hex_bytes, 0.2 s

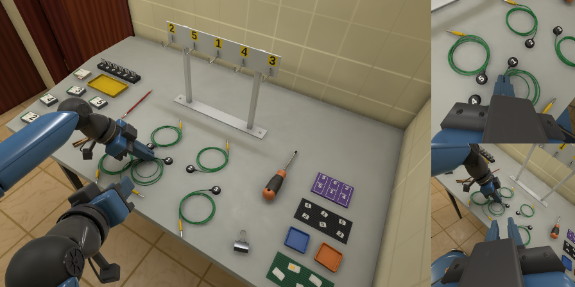R -175 450 288, 4 54 84, 87 -43 23, 22. L -182 605 499, 61 79 10, 17 0 -99, 2. Camera 1424, 1 74 67, 100 -2 0

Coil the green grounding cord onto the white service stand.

800800800800800800C3F800800800800800800FFC
